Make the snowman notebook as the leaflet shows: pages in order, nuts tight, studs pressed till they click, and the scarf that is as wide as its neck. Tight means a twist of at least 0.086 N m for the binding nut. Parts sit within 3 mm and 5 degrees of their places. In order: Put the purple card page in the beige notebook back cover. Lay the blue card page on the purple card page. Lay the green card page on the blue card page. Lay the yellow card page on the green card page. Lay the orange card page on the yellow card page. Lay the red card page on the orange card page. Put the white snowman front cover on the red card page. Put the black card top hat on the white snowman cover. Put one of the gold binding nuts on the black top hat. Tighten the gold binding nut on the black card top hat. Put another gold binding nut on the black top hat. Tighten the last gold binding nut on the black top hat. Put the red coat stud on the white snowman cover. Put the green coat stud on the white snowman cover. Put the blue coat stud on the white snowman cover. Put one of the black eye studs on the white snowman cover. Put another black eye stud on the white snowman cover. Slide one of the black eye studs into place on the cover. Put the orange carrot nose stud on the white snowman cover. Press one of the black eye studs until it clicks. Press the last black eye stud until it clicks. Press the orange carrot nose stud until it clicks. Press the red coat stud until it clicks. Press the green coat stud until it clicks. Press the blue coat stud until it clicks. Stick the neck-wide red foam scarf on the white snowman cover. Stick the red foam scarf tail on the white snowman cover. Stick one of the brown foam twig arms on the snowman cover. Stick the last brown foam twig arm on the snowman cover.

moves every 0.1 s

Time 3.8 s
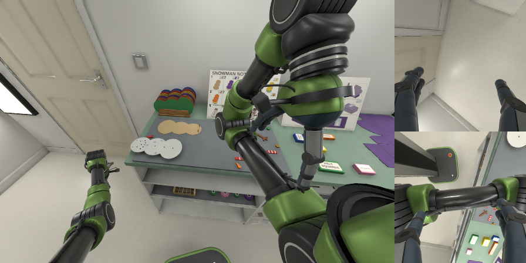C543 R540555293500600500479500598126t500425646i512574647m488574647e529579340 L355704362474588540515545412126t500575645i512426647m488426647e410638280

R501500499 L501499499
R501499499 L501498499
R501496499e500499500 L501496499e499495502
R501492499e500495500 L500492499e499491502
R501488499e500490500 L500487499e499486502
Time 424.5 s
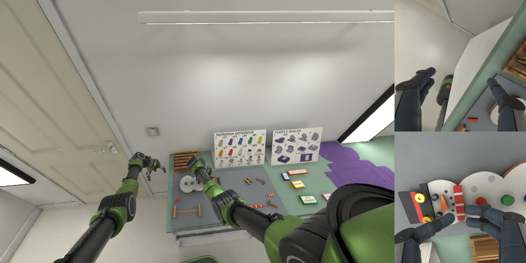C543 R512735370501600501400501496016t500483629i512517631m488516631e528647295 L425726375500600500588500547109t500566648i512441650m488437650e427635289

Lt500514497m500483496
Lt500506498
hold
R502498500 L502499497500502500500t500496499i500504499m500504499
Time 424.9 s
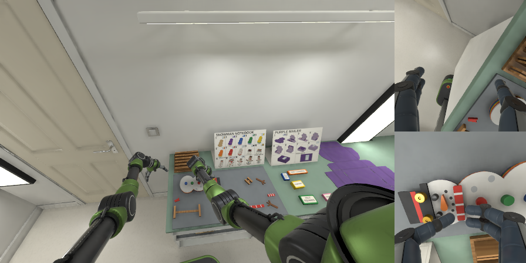C543 R512735370501600501400501496016t500483629i512517631m488516631e528647295 L425726375500600500588500547126t500574646i512427647m488426647e427635289

R508496504501501501500 L507501492500507500500t500488500i500511500m500512500
R517493512502503501500 L514503485500517500500t500488500
R532490524504507501500 L527507472500532500500t500489499i500510499m500510499
R547487536505511501500 L538510460500546500500t500489499i500510499m500510499
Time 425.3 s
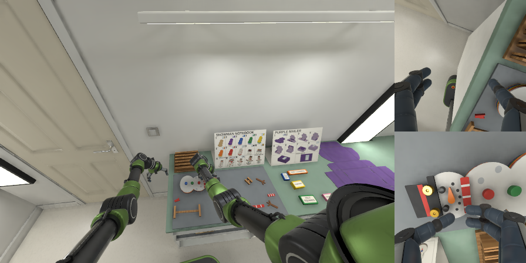C543 R518733374500600503400500500016t500483629i512517631m488516631e530647296 L430728370500600500596500528103t500560645i512440647m488440647e429637288

R558486545507514502500 L547512451500557500500t500488500i500510500m500510500
R564486550507515502500 L552511446500564500500t500487500i500512500m500512500
R566486551508515502500 L554509444500567500500t500487496i500512499m500512499
R563485548508514501500 L554507444499567500500t500488491i500511495m500511495
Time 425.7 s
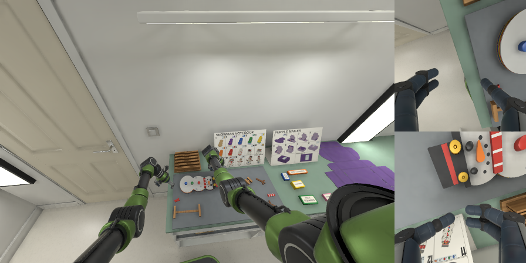C543 R536729390498599510401497516016t500483629i512517631m488516631e536641307 L445731355499600501593501462073t500544643i512454646m488454646e436644280

R551487538506512500500 L552510445499565500500t500486485i500512489m500512489
R537489527505509500500 L548513449499560500500t500488487i500513485m500513485
R521492514 L538516459499548500500t500489493i500512489m500511489
L527515470499534500500t500490497i500511494m500510494
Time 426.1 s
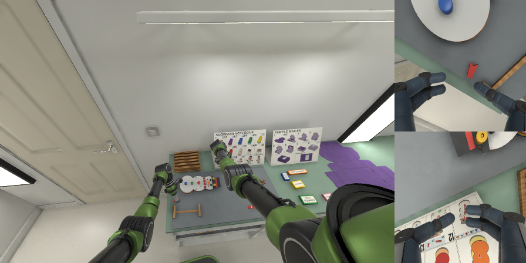C543 R548726399499599515403495525016t500483629i512517631m488516631e540631318 L459735340500600501554501416042t500529630i512470632m488470632e444649273

R503497500 L514510482499520500500t500494499i500510498m500510498
L506506491t500494499i500506499m500506499
L502502496t500495500i500505500m500505500
Lt500498499i500501499m500501499
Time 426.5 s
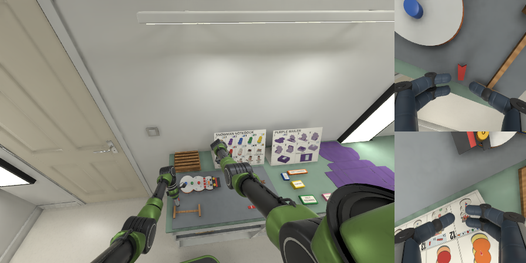C543 R548726400499599516403495525016t500483629i512517631m488516631e541630319 L462738337500600501543501410027t500522629i512478631m488477631e447649273

Lt500494497i500505498m500505498
Lt500498499i500502499m500502499
Lt500495498i500504499m500504499
Lt500502502i500499501m500499501
Lt500499500i500501500m500501500
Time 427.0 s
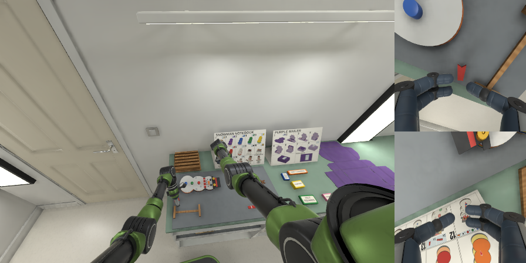C543 R548726400499599516403495525016t500483629i512517631m488516631e541630319 L462738337500600501543501410021t500519628i512481630m488480630e447649273

Lt500502502i500499501m500500501
R499497497 Li500500501
Lm500500501
hold
hold
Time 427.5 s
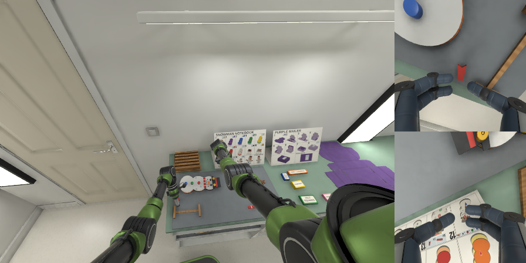C543 R548726400499599516403495525016t500483629i512517631m488516631e541631318 L462738337500600500543501410022t500520629i512480631m488480630e447649273

hold
L500504499
L501509499500501499500
L501515499
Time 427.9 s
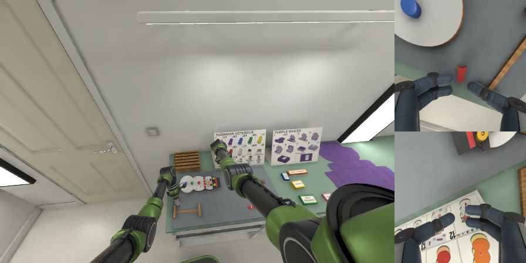C543 R548726400499599516403495525016t500483629i512517631m488516631e541631318 L462739337500600500543500410022t500520629i512481631m488480631e447648274

L501518498
L501516498
L501512498500500500500
L500507498
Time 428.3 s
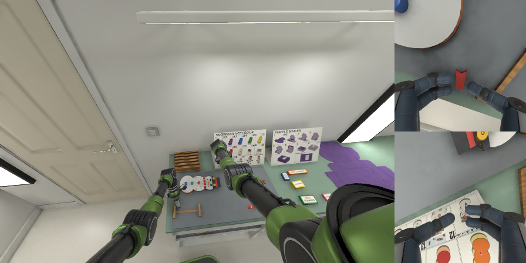C543 R548726400499599516403495525016t500483629i512517631m488516631e541631318 L463744337500600500542500409022t500520629i512481631m488480631e447646277

hold
hold
L499499499500500500500t500496500i500504500m500504500
Lt500495500i500505500m500505500
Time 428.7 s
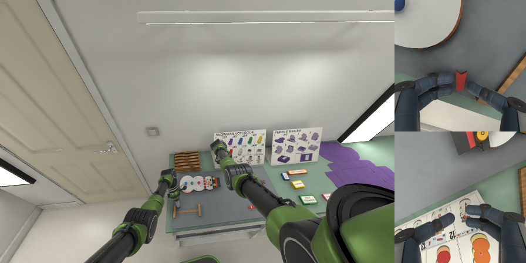C543 R548726400499599516403495525016t500483629i512517631m488516631e541631318 L463745337500600500542500409019t500518629i512482631m488482631e447645279

Li500505500m500505500
L500499498t500495500i500505500m500505500
L500499498t500495500i500505500m500505500
Lt500495500i500505500m500505500
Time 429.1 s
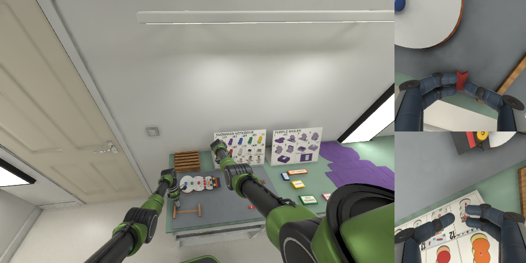C543 R548726400499599516403495525016t500483629i512517631m488516631e541631318 L463745337500600500542500409007t500512629i512488631m488488631e447645279

Lt500498500i500500499m500505500
Li500501500m500501500
Lt500498498i500502498m500502498
Lt500496497i500504498m500503497
hold
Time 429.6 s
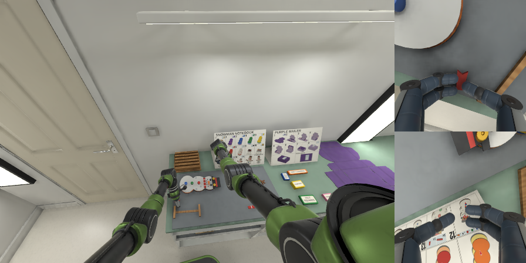C543 R548726400499599516403495525016t500483629i512517631m488516631e541631318 L463745337500600500542500409005t500511628i512488630m488489631e447645279

Lt500495498i500505498m500504498
Lt500495498m500505498
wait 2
R508500494499496500500t500498501i500502500m500503500 L499497498
R519502490499490500500 L500493499501501500500
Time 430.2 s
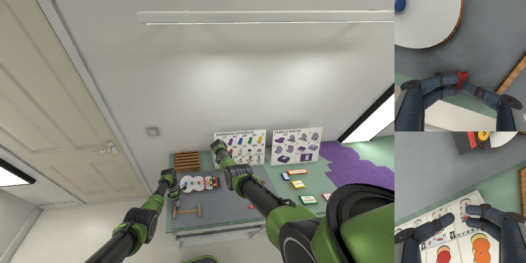C543 R549726399499599515403496523018t500482629i512517631m488517631e541631318 L463745337500600500542500409005t500511629i512489630m488489631e447645279

R539505483497480499500t500498500 L503484500504507500500
R556507476497471499500t500499500 L507476501508516499500
R571509471496464498500 L514470504512531500500
R579509468496460498500 L520468506514544501500
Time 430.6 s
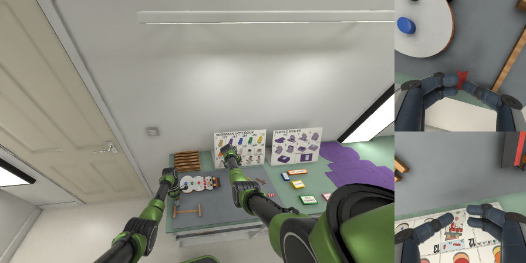C543 R566729393496599510400496494021t500481630i512518631m488518631e549643305 L465738339502600508524508403004t500511629i512489630m488490631e448649272

R582508467496458497500 L525472510512555503500
R582506468496458496500 L527479512506561505500
R580504468496459496500 L528487515499563507500
R578503470497460495500 L528493515493564508500t500494497i500505498
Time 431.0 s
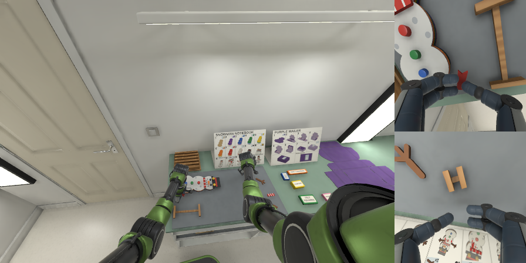C543 R591731384495600503413497451021t500481630i512518631m488518631e558651293 L473732344504599513461514409004t500511629i512489630m488490631e454649271

R573506471498462495500 L528497515490563508500
R567511473499465495500 L528497513490563508500
R554514478499472496500 L528497512493563506500
R539514483500480496500 L529497512496565504500
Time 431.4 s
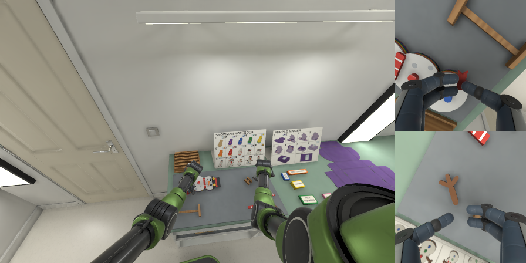C543 R611735376499600500435499424021t500481630i512518631m488518631e565653286 L482732348502600501412502453004t500511629i512489631m488490631e465639282

R523510490500488497500 L529498512498566502500
L529499513500567501500
R503501497 L529499513501568501500
L529499514501568500500
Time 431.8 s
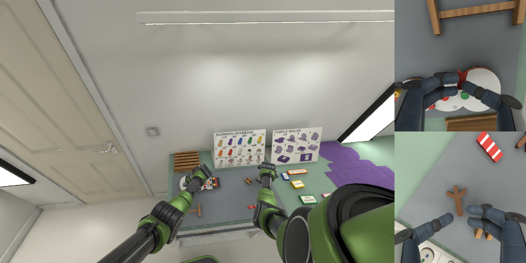C543 R615737374501600500441500419021t500481630i512518631m488518631e568652286 L491731353501600499403501523004t500511629i512489631m488490631e470638280

L529501513501568500500
L529502514501567500500
L528506513502566500500
L527508513502562499500
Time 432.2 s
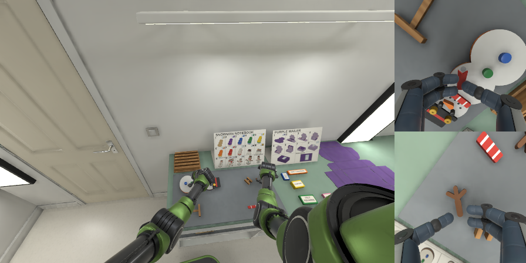C543 R615737374501600500441500419021t500481630i512518631m488518631e568652286 L500733357500600499442501582004t500511629i512489631m488490631e470642275

L522509510502551499500
L516507508502537499500
L509504505501522499500
hold
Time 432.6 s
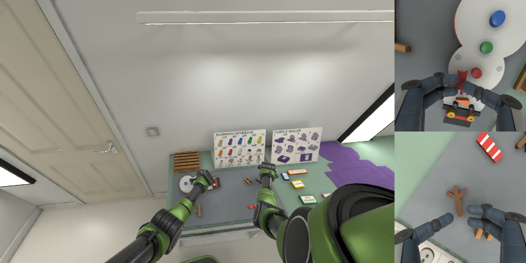C543 R615737374501600500441500419021t500481630i512518631m488518631e568652286 L506735360499600500479500598004t500511629i512489631m488490631e470643275

hold
hold
L499499498501501499500
L499499498
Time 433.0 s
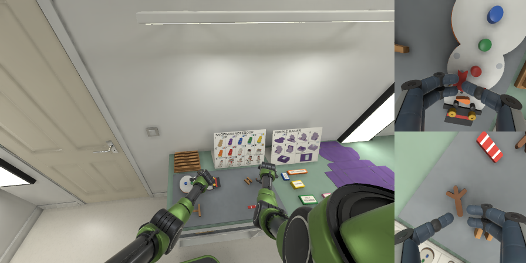C543 R615737374501600500441500419021t500481630i512518631m488518631e568652286 L506735360500600500481500598004t500511629i512489631m488490631e470643275

Lt500493496m500503499
hold
hold
hold
